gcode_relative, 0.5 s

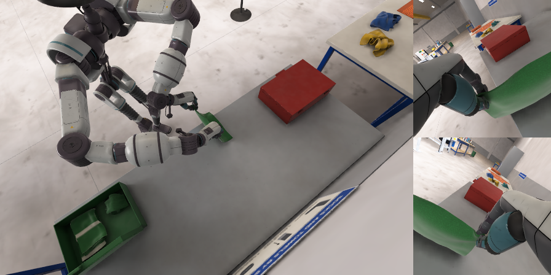R 796 -257 1022, 12 25 -96, 52 81 27, 0, tips 21 50 153, 28 67 156, 6 53 151. L 614 -114 1008, 20 20 -96, -60 -75 -28, 0, tips 23 -50 154, 33 -66 156, 5 -58 153. Base. Camera 966 -697 1988, -20 38 -90, 95 32 -7

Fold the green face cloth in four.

T1 G91 G1 X-19.0 Y-26.9 Z-20.6 A0.8 B-0.7 C0.3 S0.0
T2 G91 G1 X-18.1 Y-24.9 Z-20.8 A0.7 B-0.6 C0.0 S0.0
